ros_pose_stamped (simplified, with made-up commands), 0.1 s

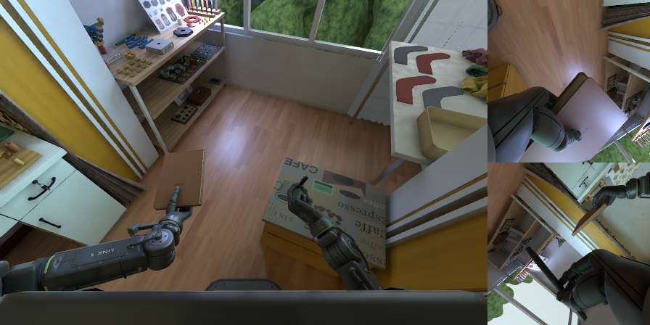R 409 -172 923, 99 -15 0, 15 99 0, 5, tips 14 29 105, 21 48 107, 5 46 106, -9 36 47, -19 35 43. L 411 208 893, 99 0 12, -12 0 99, 10, tips 13 -26 104, 18 -49 105, 3 -48 105, -10 -47 102, -22 -44 91. Base. Head 0 54. Camera 127 -1 1454, 58 0 -81, 0 -100 0
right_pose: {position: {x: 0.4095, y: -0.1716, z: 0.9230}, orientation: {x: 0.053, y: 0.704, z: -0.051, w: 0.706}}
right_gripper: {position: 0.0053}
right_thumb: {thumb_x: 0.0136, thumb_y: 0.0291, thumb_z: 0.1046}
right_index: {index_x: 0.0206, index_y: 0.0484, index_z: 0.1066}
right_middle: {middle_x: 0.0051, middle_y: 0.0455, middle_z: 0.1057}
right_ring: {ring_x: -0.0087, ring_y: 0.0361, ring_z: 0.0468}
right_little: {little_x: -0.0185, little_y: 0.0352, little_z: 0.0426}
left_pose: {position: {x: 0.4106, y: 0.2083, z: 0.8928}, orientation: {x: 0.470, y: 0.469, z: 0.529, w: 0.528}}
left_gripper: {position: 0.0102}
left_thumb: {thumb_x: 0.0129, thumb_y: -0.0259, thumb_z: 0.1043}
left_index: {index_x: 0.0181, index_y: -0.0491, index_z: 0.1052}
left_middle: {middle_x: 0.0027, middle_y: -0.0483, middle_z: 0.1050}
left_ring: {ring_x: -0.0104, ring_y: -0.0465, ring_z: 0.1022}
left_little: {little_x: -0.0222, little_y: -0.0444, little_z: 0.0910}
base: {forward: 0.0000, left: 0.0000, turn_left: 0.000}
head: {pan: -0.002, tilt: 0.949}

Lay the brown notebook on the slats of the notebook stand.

right_pose: {position: {x: 0.4084, y: -0.1710, z: 0.9237}, orientation: {x: 0.053, y: 0.704, z: -0.051, w: 0.707}}
right_gripper: {position: 0.0000}
right_thumb: {thumb_x: 0.0146, thumb_y: 0.0422, thumb_z: 0.0998}
right_index: {index_x: 0.0192, index_y: 0.0417, index_z: 0.1045}
right_middle: {middle_x: 0.0052, middle_y: 0.0388, middle_z: 0.1020}
right_ring: {ring_x: -0.0088, ring_y: 0.0363, ring_z: 0.0465}
right_little: {little_x: -0.0182, little_y: 0.0353, little_z: 0.0427}
left_pose: {position: {x: 0.4097, y: 0.2088, z: 0.8938}, orientation: {x: 0.468, y: 0.468, z: 0.530, w: 0.530}}
left_gripper: {position: 0.0000}
left_thumb: {thumb_x: 0.0152, thumb_y: -0.0581, thumb_z: 0.0891}
left_index: {index_x: 0.0162, index_y: -0.0295, index_z: 0.0957}
left_middle: {middle_x: 0.0040, middle_y: -0.0409, middle_z: 0.1022}
left_ring: {ring_x: -0.0099, ring_y: -0.0431, ring_z: 0.1011}
left_little: {little_x: -0.0218, little_y: -0.0437, little_z: 0.0908}
base: {forward: 0.0298, left: 0.0465, turn_left: 0.119}
head: {pan: -0.004, tilt: 0.949}
